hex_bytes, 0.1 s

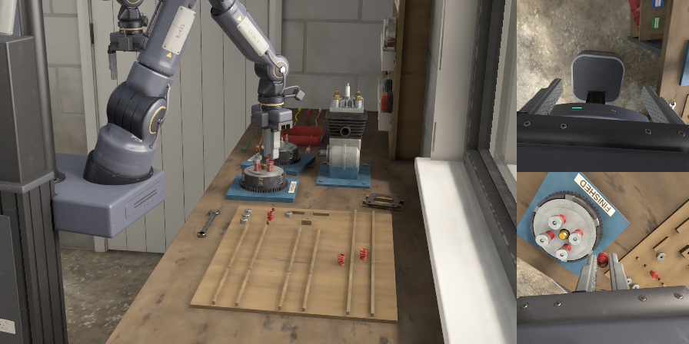R 35 539 1797, 0 100 -1, 64 -1 -77, 16. L -347 377 1996, 0 100 0, 94 0 -33, 110. Base. Camera 668, 0 31 95, 100 0 0

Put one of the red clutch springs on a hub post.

8C77157DE7F980582AE27800800800800800800000800800800
